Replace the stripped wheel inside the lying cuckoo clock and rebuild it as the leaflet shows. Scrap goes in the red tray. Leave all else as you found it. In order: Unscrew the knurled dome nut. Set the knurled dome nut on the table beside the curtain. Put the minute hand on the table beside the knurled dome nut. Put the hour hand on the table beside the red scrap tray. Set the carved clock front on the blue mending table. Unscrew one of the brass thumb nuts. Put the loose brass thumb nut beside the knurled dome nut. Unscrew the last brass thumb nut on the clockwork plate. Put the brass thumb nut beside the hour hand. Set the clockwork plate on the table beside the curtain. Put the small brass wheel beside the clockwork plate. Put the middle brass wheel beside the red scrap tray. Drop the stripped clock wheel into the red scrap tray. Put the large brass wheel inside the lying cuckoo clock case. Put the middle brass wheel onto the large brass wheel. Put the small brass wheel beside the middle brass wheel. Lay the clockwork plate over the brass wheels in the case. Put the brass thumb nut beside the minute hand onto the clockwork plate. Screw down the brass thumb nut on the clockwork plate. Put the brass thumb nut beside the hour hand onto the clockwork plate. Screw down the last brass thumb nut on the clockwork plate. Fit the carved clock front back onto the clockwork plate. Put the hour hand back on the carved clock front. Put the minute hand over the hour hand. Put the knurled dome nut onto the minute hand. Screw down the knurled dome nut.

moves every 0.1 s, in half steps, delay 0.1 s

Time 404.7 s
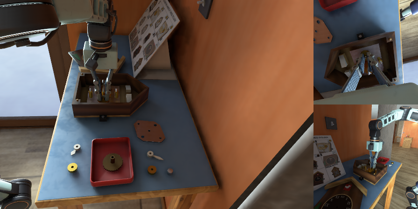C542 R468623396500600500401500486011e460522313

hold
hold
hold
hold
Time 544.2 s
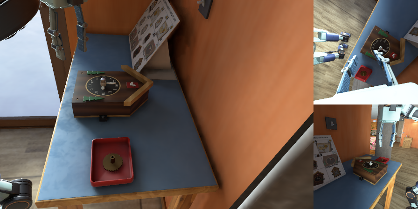C542 R449578391500600500559500581061e458517304

done
